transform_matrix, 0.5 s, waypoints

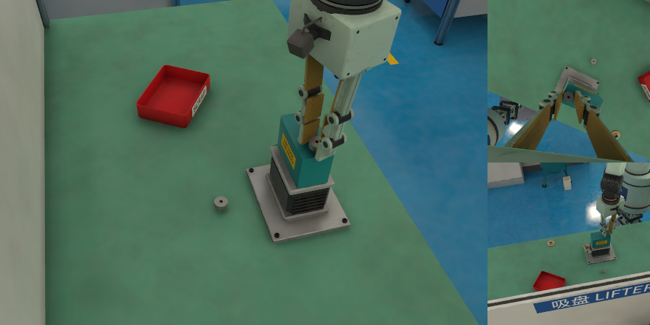R 515 423 203, 0 0 -100, 100 5 0, 32. Base. Camera 102 818 732, 58 -36 -73, -50 -87 3
matrix: -0.049 0.999 -0.001 0.515 0.999 0.049 -0.003 0.423 -0.003 -0.002 -1.000 0.203; gripper: 0.032
base: 0.000 0.000 0.000

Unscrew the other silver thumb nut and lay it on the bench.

matrix: -0.053 0.999 -0.001 0.515 0.999 0.053 -0.003 0.423 -0.003 -0.002 -1.000 0.203; gripper: 0.019
